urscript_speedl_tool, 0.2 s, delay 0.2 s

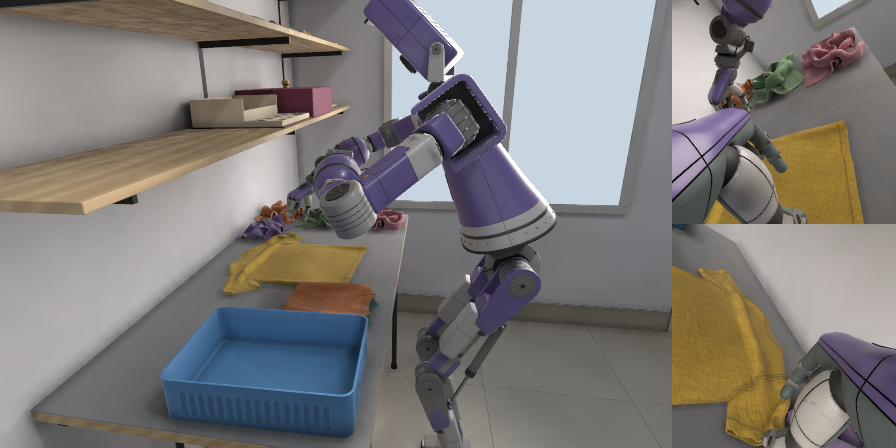R -159 490 1537, -15 98 -10, -80 -18 -57, 21, tips 15 21 124, 15 72 125, 7 44 74, -10 40 66. L 0 403 1232, 1 100 0, 17 0 -99, 26, tips 15 -18 125, 15 -76 125, 7 -44 74, -10 -40 66. Base. Camera 569, -1 32 95, 100 3 0

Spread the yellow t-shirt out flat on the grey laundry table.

speedl(in_tool([0.150, -0.050, -0.023, 0.08, 0.04, -0.25]), a=5) # right
rq_move(198) # right
set_thumb([0.000, 0.000, 0.000]) # right
set_index([0.000, 0.000, 0.000]) # right
set_middle([0.000, 0.000, 0.000]) # right
set_ring([0.000, 0.000, 0.000]) # right
speedl(in_tool([-0.015, 0.070, 0.035, 0.00, 0.00, 0.21]), a=5) # left
rq_move(188) # left
set_thumb([0.000, 0.000, 0.000]) # left
set_index([-0.002, 0.005, 0.002]) # left
set_middle([0.000, 0.000, 0.000]) # left
set_ring([0.000, 0.000, 0.000]) # left
set_base([0.000, 0.000, 0.00])
